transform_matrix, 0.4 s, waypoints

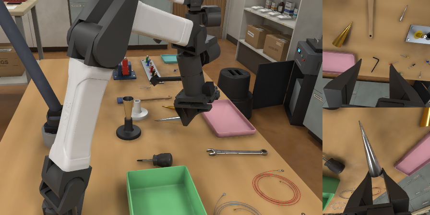R 361 -37 82, 27 -3 -96, 56 82 13, 31. L 395 294 117, 7 -1 -100, 1 100 -1, 75. Camera 203 -725 493, 11 87 -47, 99 -10 4
right matrix: -0.780 0.564 0.271 0.361 0.578 0.815 -0.034 -0.037 -0.240 0.130 -0.962 0.082; gripper: 0.031
left matrix: -0.997 0.007 0.074 0.395 0.006 1.000 -0.007 0.294 -0.074 -0.006 -0.997 0.117; gripper: 0.075

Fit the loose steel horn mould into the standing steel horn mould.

right matrix: -0.790 0.264 0.553 0.332 0.360 0.930 0.070 -0.031 -0.496 0.254 -0.830 0.148; gripper: 0.029
